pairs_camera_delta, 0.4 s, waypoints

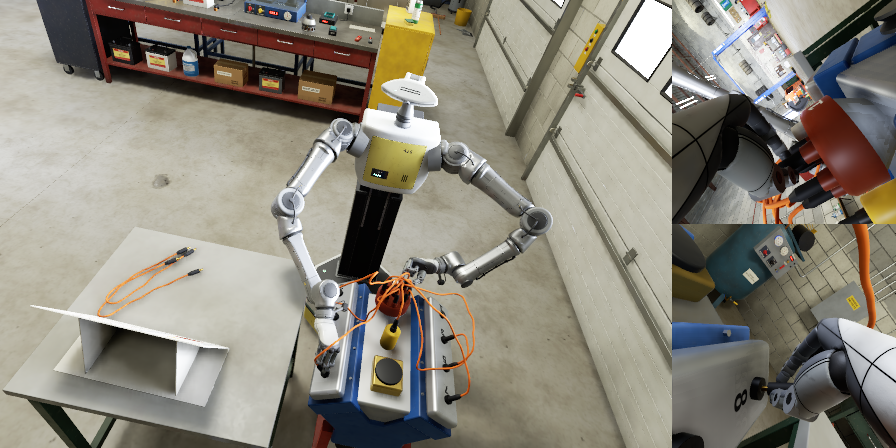R -43 450 1243, -31 93 22, 36 33 -87, 0, tips 17 40 133, 18 65 135, 7 47 76, -11 44 69. L 261 217 1466, -55 50 -66, 82 48 -32, 2, tips 16 -37 134, 18 -61 135, 7 -48 68, -11 -47 60. Base. Camera 1200, 14 -73 -66

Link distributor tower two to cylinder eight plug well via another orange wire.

R: position x=+0 y=+0 z=+0 rotation rx=+0.1 ry=+0.0 rz=+0.0 grip=+1 thumb thumb_x=+4 thumb_y=+33 thumb_z=-16 index index_x=+6 index_y=-32 index_z=-17 middle middle_x=+0 middle_y=+0 middle_z=-5 ring ring_x=+0 ring_y=+1 ring_z=-5 | L: position x=+1 y=-1 z=-1 rotation rx=-0.2 ry=+0.0 rz=-0.1 grip=-1 thumb thumb_x=+4 thumb_y=-35 thumb_z=-16 index index_x=+7 index_y=+35 index_z=-19 middle middle_x=+0 middle_y=+0 middle_z=+0 ring ring_x=+0 ring_y=+0 ring_z=+0 | base forward=+0 left=+0 turn_left=+0.0
